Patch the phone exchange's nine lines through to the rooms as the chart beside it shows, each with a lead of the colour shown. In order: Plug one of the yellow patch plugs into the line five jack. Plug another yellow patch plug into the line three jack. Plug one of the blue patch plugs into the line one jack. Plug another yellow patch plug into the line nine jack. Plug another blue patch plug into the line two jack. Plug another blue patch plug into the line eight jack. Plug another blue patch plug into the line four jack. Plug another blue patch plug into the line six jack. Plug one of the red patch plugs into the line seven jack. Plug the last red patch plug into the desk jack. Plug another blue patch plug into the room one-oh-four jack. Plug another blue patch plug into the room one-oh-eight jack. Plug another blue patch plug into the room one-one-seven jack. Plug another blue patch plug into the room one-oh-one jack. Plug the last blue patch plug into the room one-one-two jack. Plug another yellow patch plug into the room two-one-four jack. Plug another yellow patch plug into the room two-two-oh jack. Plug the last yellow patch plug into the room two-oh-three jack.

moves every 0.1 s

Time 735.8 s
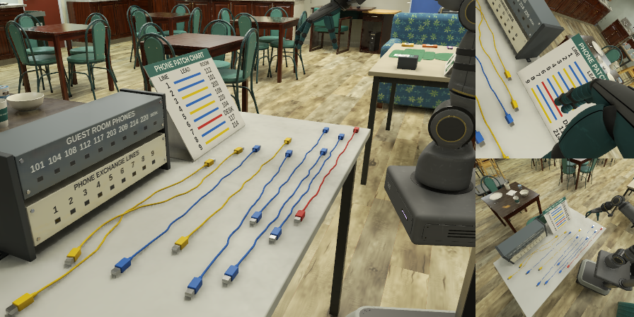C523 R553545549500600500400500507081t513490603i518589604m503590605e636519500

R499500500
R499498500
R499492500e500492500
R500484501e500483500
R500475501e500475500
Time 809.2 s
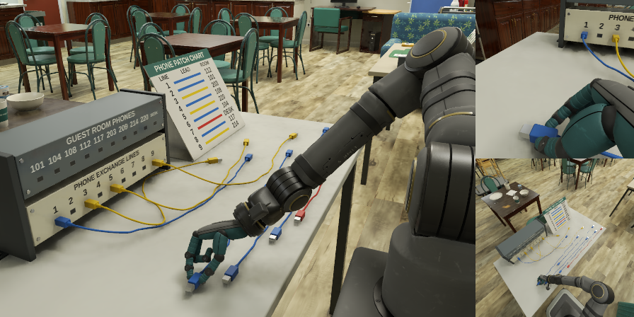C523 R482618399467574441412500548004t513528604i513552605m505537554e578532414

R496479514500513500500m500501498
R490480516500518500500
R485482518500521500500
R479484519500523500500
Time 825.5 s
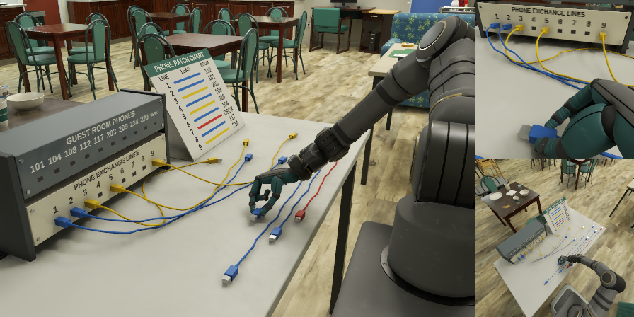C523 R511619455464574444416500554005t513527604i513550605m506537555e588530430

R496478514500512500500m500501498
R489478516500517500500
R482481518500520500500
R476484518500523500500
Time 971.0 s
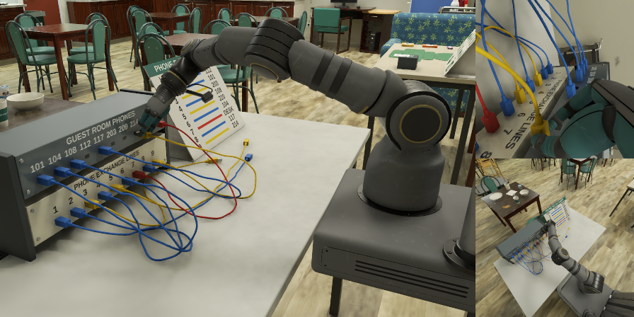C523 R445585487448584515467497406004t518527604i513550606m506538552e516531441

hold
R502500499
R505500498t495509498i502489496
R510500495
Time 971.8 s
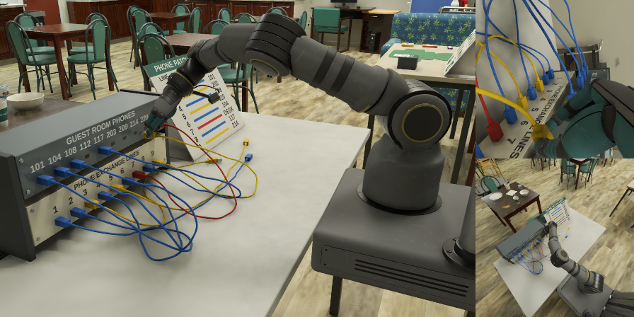C523 R449585485448584515467497406006t512525605i513549605m506538552e516529437

R501500500
hold
hold
R498499501500501496500
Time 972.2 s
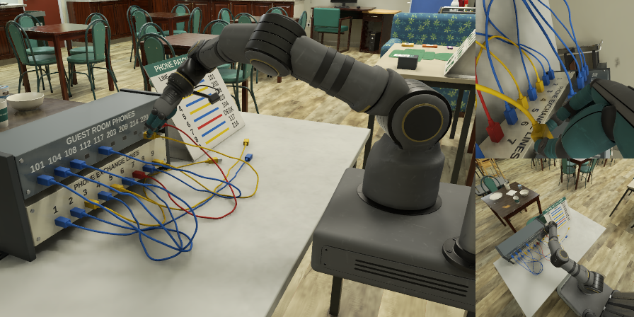C523 R449585485448584515467497406005t512526605i513549605m506538552e516529437

R496498502499501492500
R494498502498502488500
R494498502498502488500
R496498501
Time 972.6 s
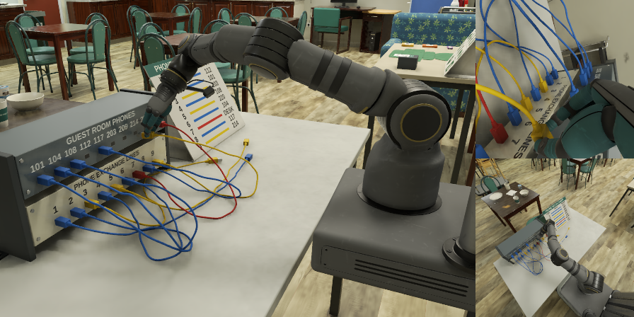C523 R447585486459590515465499406005t512526605i513549605m506538552e516531440

hold
R500499500500500498500
hold
hold
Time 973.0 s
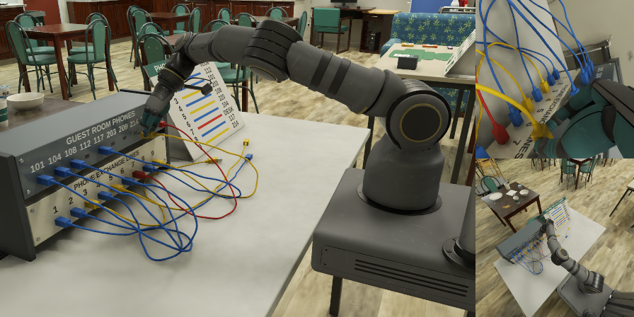C523 R447585485462591515465500406005t512526605i513549605m506538552e515531440

R500500501
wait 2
R500500500500502503500
R501500500500503506500t503512497i501491497
R502500500499504508500
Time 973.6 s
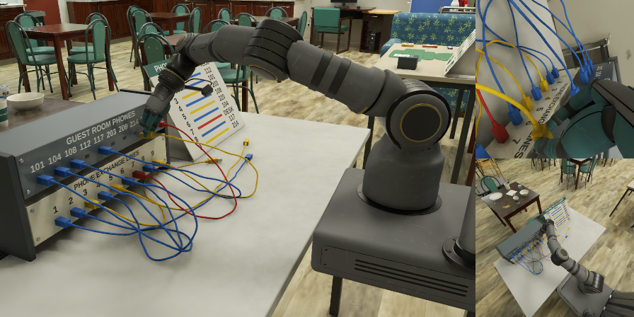C523 R447585486460590515463499407005t512526605i513549605m506538552e515531440

R502500500499504508500
hold
hold
hold
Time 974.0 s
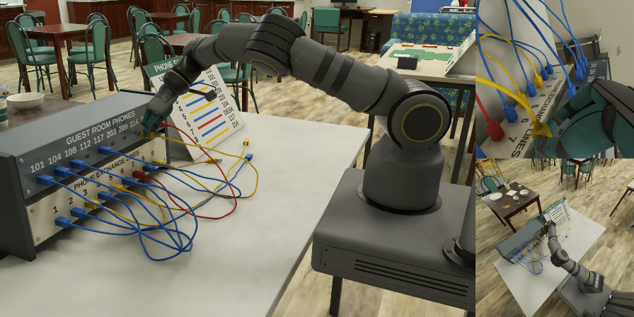C523 R447585486454587516460496408005t514526605i513550605m506538552e516529438

hold
R499500501501499500500
R496500502502497501500
R494500503
R492500504
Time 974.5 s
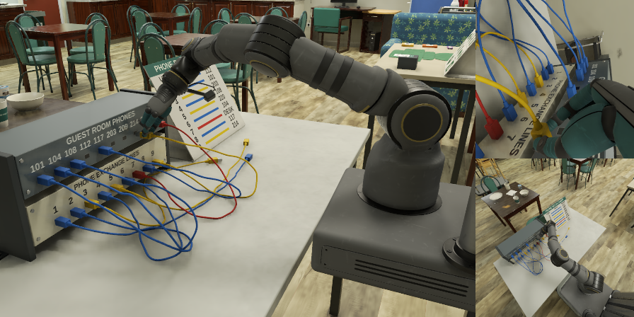C523 R446585486453587516462497407005t514526605i513550605m506538552e516530439

R493500504
R494500504
Rt500511497
hold
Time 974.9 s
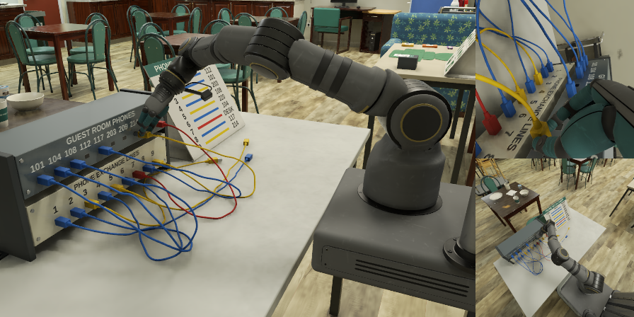C523 R445585487453587516463497407005t515526605i513550605m506538552e516531440

hold
hold
R501501499t498511496
R505501498
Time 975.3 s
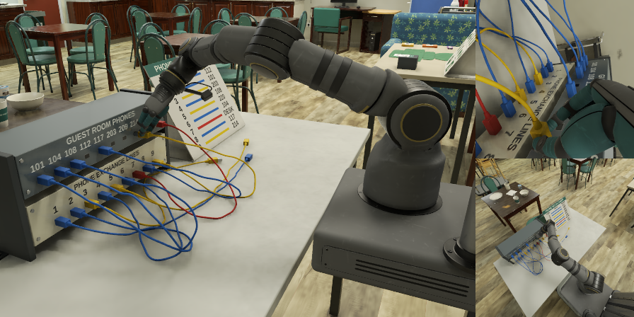C523 R445585487453587516463497407005t514526605i513550605m506538552e516531440

R510500495
R513500494e501494487
R511499495
hold
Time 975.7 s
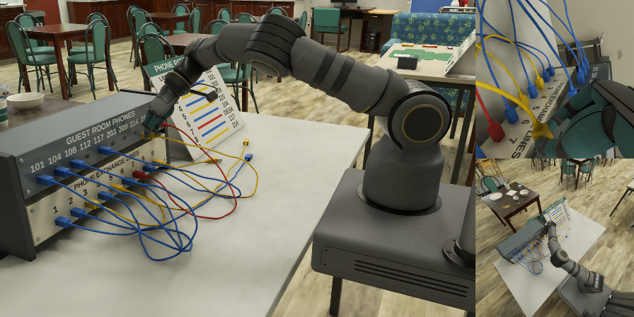C523 R448585485453587516463497407005t513526604i513550605m506538552e516529437

R503499499
hold
R501500500
hold
hold
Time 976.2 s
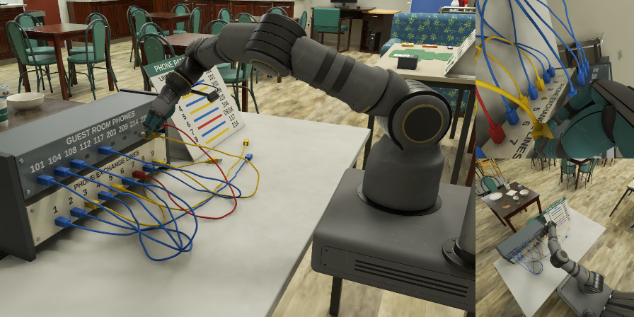C523 R448585485453587516463497407005t513526604i513550605m506538552e516529436

R498500501501501501500
R496500502501503501500
hold
hold
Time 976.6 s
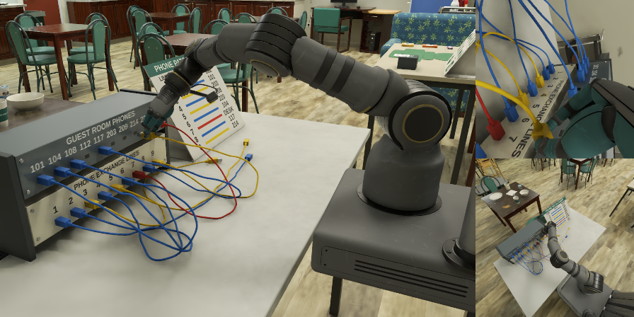C523 R447585485453586518461498408005t513526604i513550605m506538552e516529436

R499499501
hold
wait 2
R498500501500500501500
R495500503499500502500
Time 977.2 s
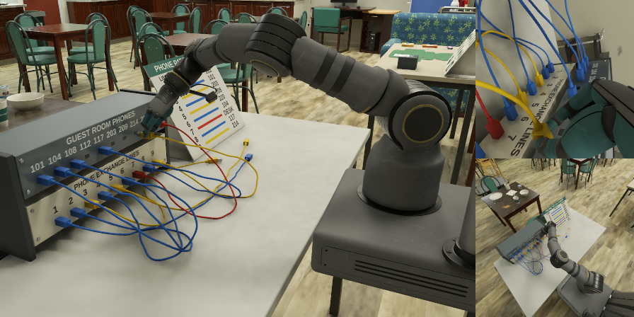C523 R447585485452586518460498408005t513526604i513550605m506538552e516529436

R493501504
R492500505
R493500504
R494500503
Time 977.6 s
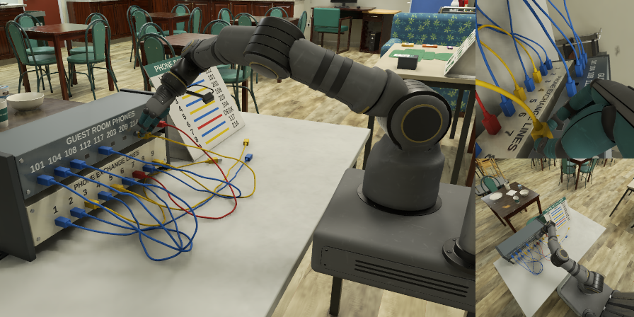C523 R445585487451586518461496408005t513526604i513550605m506538552e516530438

hold
R496500502
hold
hold
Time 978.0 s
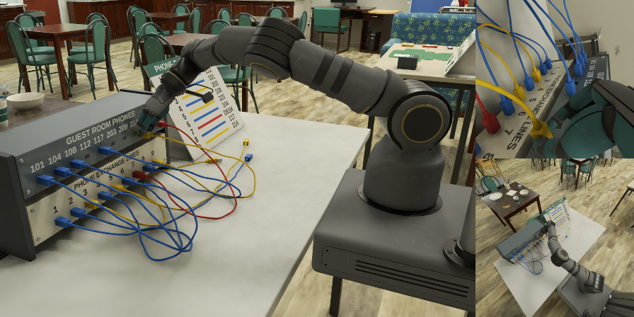C523 R444585487451586517461496408005t514526604i513550605m506538552e516531439

hold
R500501500
R504501498
R509500496
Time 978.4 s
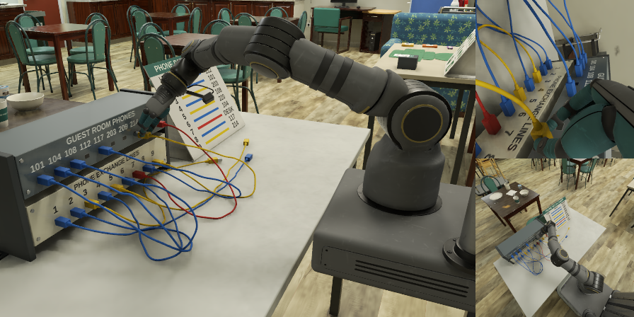C523 R445585486451585518461496408005t513526604i513550605m506538552e516530439

R513500494
R512499495
hold
hold
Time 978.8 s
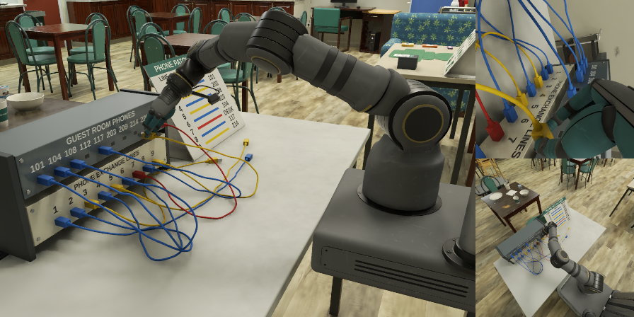C523 R448585485451585518460496408005t513526604i513550605m506538552e516528436

R501500500
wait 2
R495499503499499499500
R491499506
R489499507499500499500
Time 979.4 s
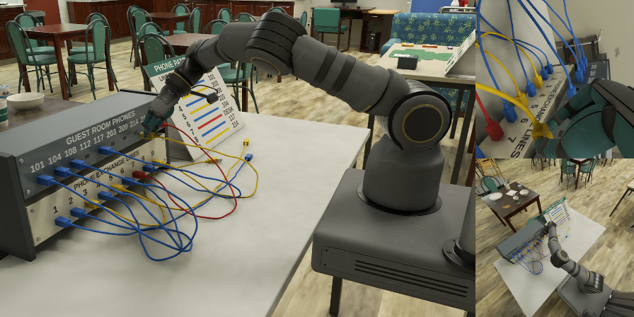C523 R447585485452586517461496408005t512526604i513550605m506538552e516529437

R490499506
R492499504t502511497
R493500503
hold
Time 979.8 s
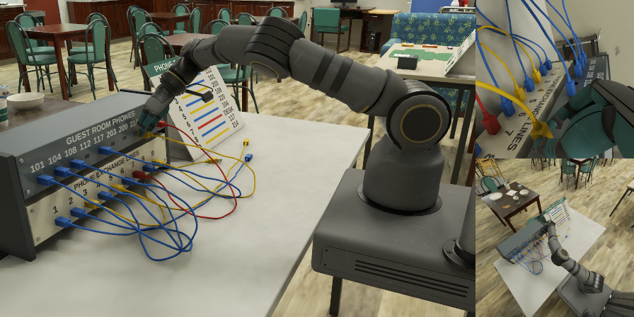C523 R445585487452586516461496408005t514526604i513550605m506538552e516530440

R496500502
hold
hold
Rt498511497
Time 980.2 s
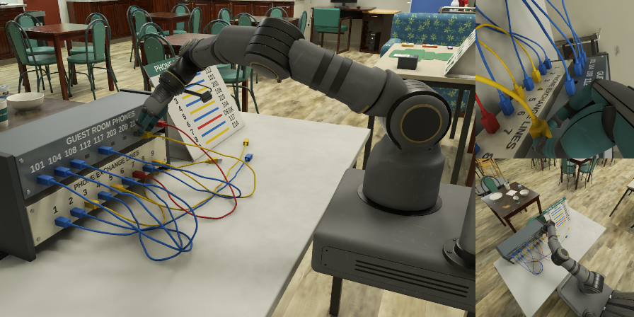C523 R444585487452586517461496408005t515526605i513550605m506538552e516531440

hold
hold
R501500500
R505500499e499499495
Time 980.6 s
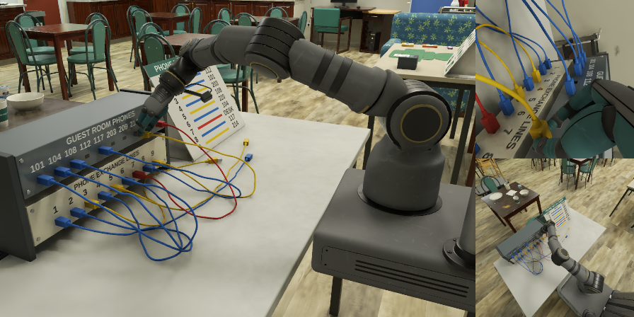C523 R444585487452586517461496408005t514526605i513550605m506538552e516531440

R509500497e500496491
R514500494e500494488
R513499494
hold
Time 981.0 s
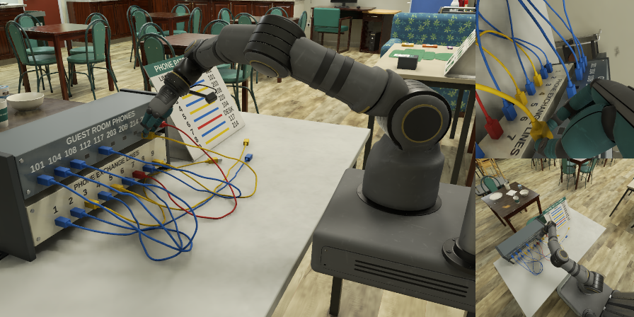C523 R447585485452586517461496408005t512526604i513550605m506538552e516529437

hold
hold
hold
hold
R507497497
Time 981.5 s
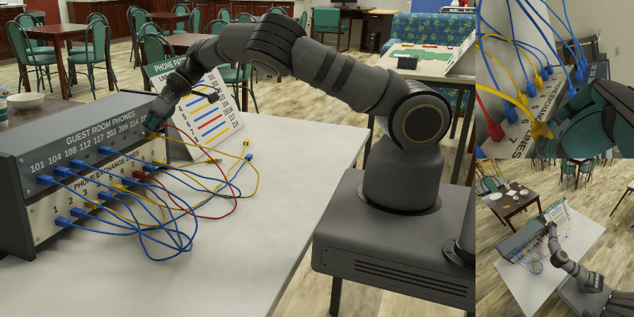C523 R448585485452586517461496408005t512526604i513550605m506538552e516528436

R515494494500502500500
R527491493500506500500t502511497
R538490495500510500500
R548493507500515499500e514476478
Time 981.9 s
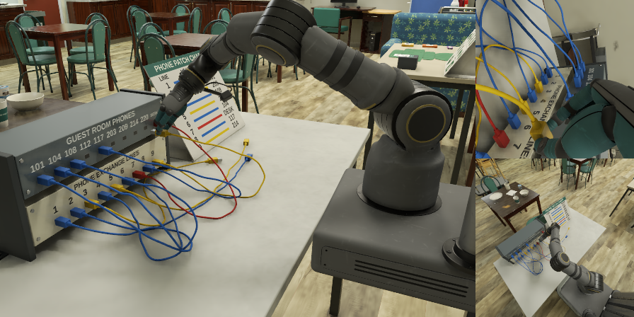C523 R455583483452586520456496410005t513526604i513550605m506538552e519523431

R553498520500518499500e512481487
R552504534500521499500e507489498
R549508544501522500500e503495509
R545510549501522500500e500501516
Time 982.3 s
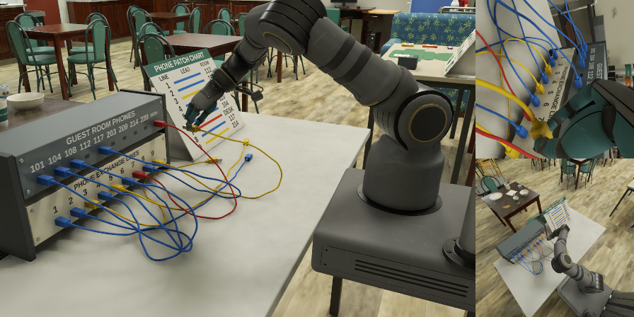C523 R474584494459586531435496424005t513526604i513550605m506538552e522518429

R544512551501522499500e499504520
R543512552501522499500e499506523
R542512552501522499500e499507525
R542512552501522499500e499508527
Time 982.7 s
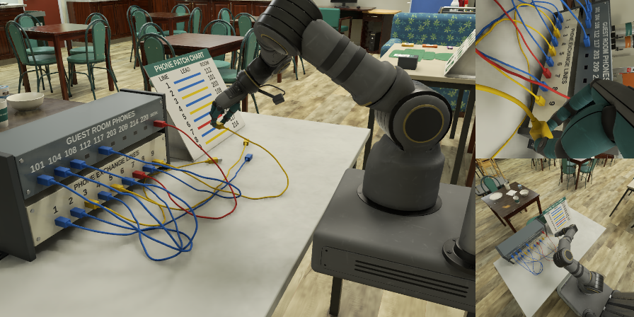C523 R487587510467586540420497440005t513526604i513550605m506538552e521519436

R542512552501522499500e499510528
R542512552501522500500e500511530
R542512552501522500500e502512531
R542512552501522500500e503513531
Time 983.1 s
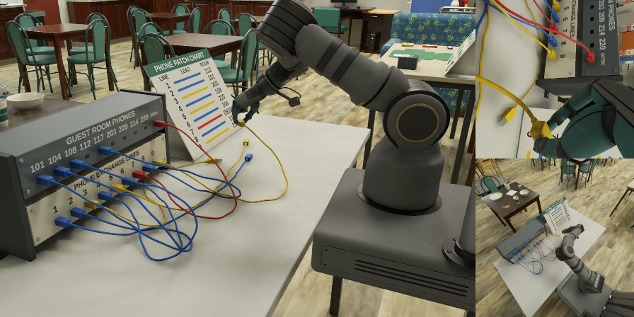C523 R502592529480585548407498465005t513526604i513550605m506538552e521523446

R541511553501522499500e505514531
R541511553501522499500e506516532
R541512553501522499500e508516532
R542512552501522499500e509517531
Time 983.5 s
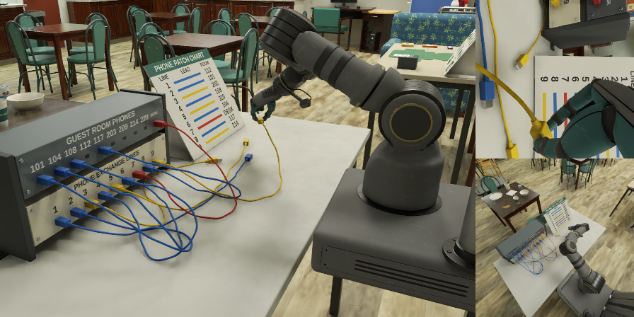C523 R516596547493585552401499489005t513526604i513550605m506538552e523528457

R542512552502522499500e511518531
R541511553502522499500e513519531
R541512553501522499500e515521531
R540515552501522499500
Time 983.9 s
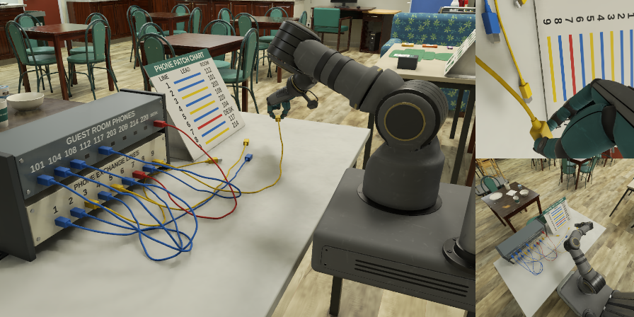C523 R531600564507585552401500514005t513526604i513550605m506538552e528534467

R539521550501522499500
R533532543501522499500
R526542535501521500500
R516543522501516500500
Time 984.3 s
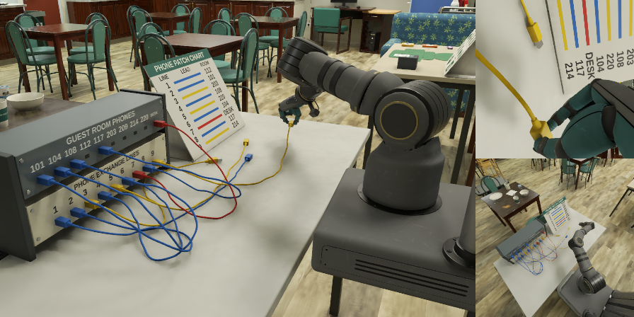C523 R542611578520585549407501537005t513526604i513550605m506538552e533543477

R508538512501510500500
R502528504
R500520501
R499512500
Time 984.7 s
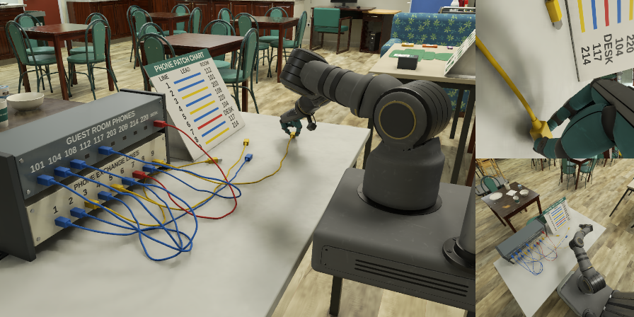C523 R543620580523584548410501543005t513526604i513550605m506538552e535549479

Re498508499
hold
hold
hold
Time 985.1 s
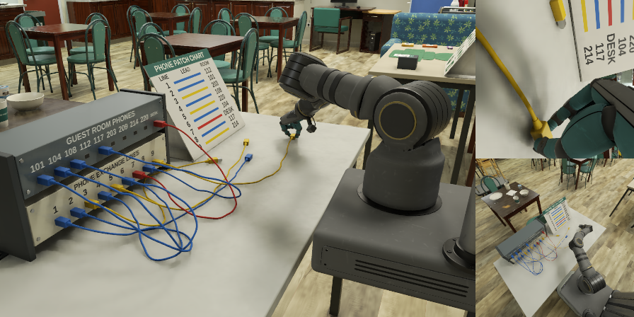C523 R543621580523584548410501543005t513526604i513550605m506538552e535551479

hold
R499500500501500500500t500506499i501495499
R498499500t501500500i500499500
Rt500499500i500501500
R499497500t500499500i500501500
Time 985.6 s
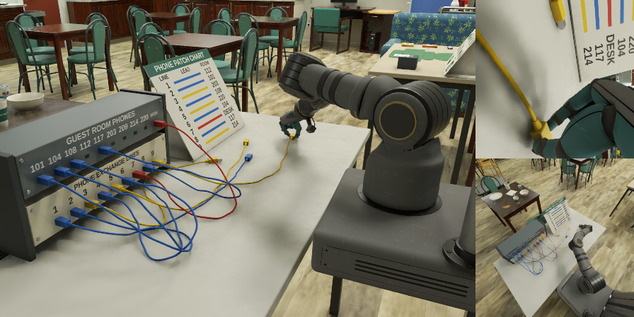C523 R543621580523584549410500543008t513524605i513551606m506538552e534551479

R500492500t500498500i500502500
R500486500t500497500i500503500
R500477500t500495499i500506499m500499504
R500472500t500498500
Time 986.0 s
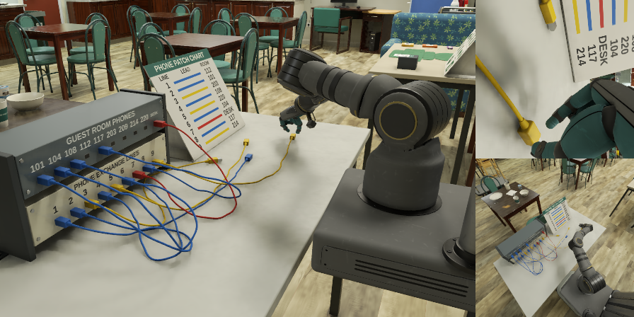C523 R543616580523584549410500543013t513521604i513556605m506537554e534549479

R500474500m500499506
R500480500m500500506
hold
Rm500500502
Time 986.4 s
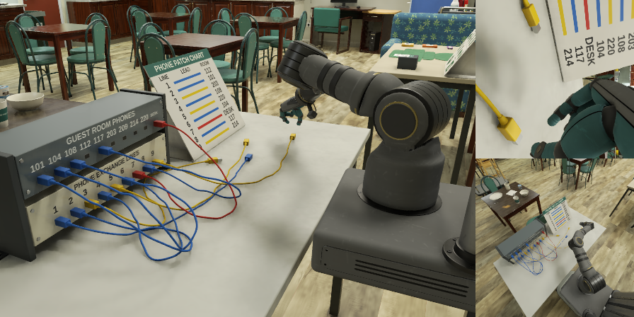C523 R543610580523584549410500543014t513521605i513558605m506537561e534545478

Rm500500502
R499499500
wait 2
R495498494
R490497487500499500500
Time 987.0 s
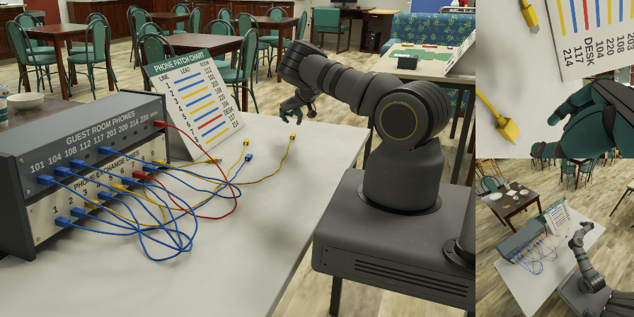C523 R543609580523584549410500543014t513521605i513558605m506537562e533544477

R482494477500497500500
R475492468500496500500
R468490459500495499500
R462489453500494500500e473480458
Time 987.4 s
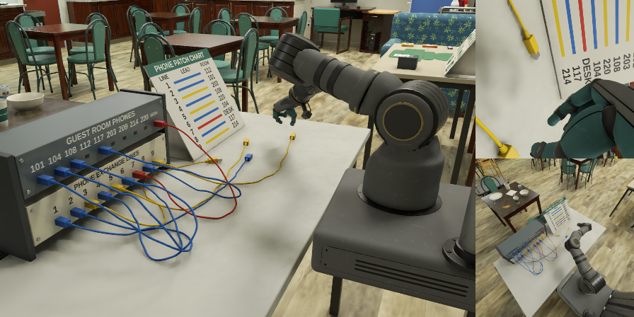C523 R535607571522584550408500539014t513521605i513558605m506537562e527539470

R459488449500494500500
R458488448499494500500
R458487448499494500500
R458488448499494500500
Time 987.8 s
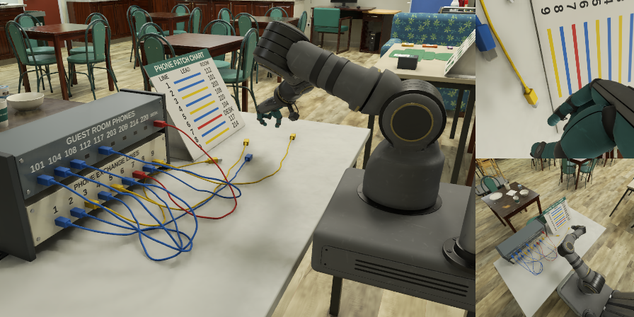C523 R522603554518584552406500533014t513521605i513558605m506537562e520532454

R458491447500494500500
R459496449500494500500
R466507457499494500500e493497462
R475518468499495500500
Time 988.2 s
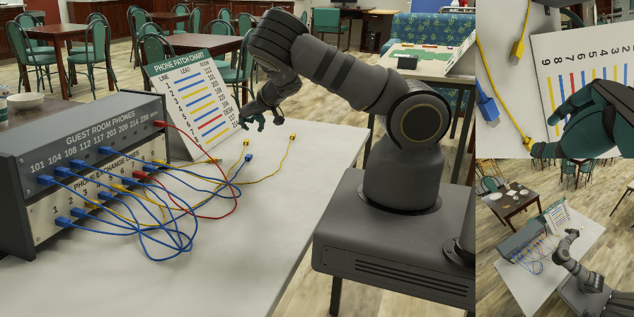C523 R508602537514583553403500526014t513521605i513558605m506537562e517527438

R485523481
R493522491500497499500
R498515497
R500508500500499500500
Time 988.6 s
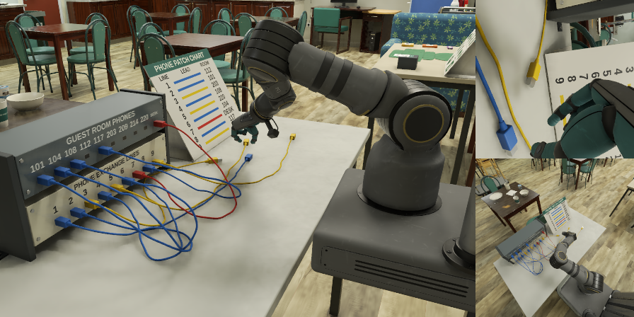C523 R505608532513583553403501523014t513521605i513558605m506537562e515531436

hold
hold
hold
R501507502
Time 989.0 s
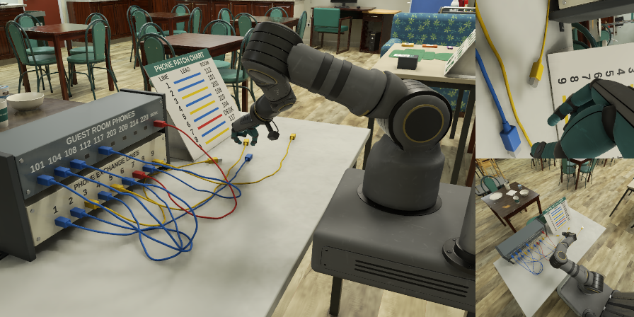C523 R505609532513584553403500523014t513521605i513558605m506537562e515532436

R503514504500499500500
R504524506500498500500
R505529507499497500500
R504527505
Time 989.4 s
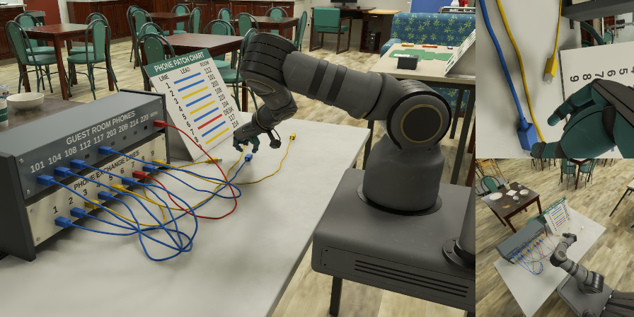C523 R506617534512584553402500521014t513521605i513558605m506537562e513536439

R502521503500498500500
R501512501
R501506500500499500500
hold
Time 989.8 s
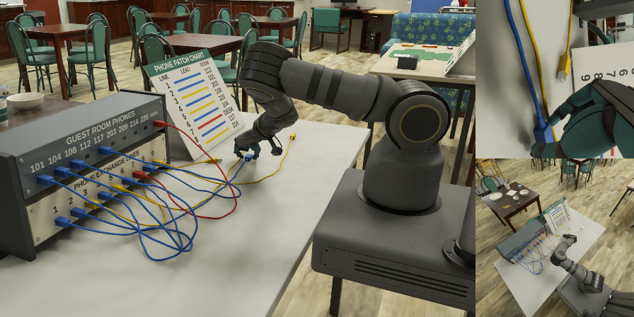C523 R506621535511584553402500519014t513521605i513558605m506537562e513540441

R500500500
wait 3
Rt500504500i500499501
Rt500506500i500497501
Rt500506500i500496500
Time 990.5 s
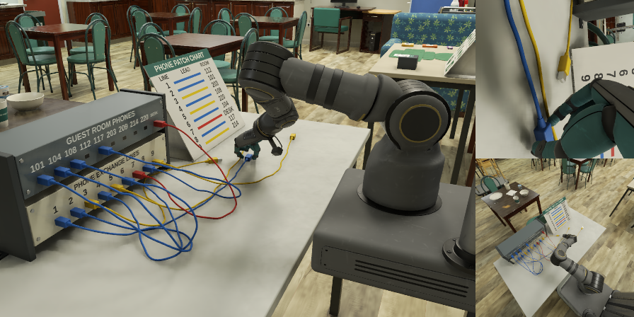C523 R506621535511584553402500519011t513524605i513557606m506537562e513540442

Rt500506500i500493500
Rt499506500i500493500
Rt499504500i500496500
Rt500505498i501495498
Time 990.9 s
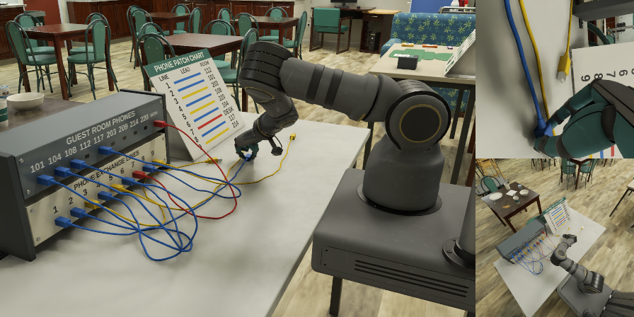C523 R506621534511584553402500519005t512528606i513553606m506537562e513540442

Rt501509496i501491496m500500498
Rt502511496i502490496m500500497
hold
Rt501511497m500500497
